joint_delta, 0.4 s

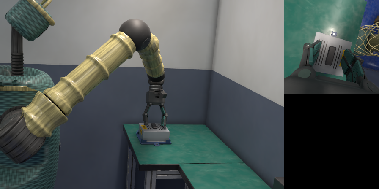R joints 133 -13 52 83 141 79 160, 643 233 885, -5 -33 -94, -100 7 3, 70. Torso joints 443. Base. Camera 146 -1425 1430, 24 94 -23, 97 -23 6

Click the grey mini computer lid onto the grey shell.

R517508510497508520493500 B500500500
